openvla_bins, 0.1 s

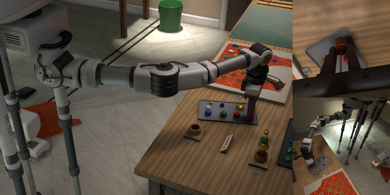R 385 42 1455, 2 83 56, -42 51 -75, 21. Camera 907, 0 -83 -56

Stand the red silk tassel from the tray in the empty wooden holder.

128 126 127 128 128 128 35
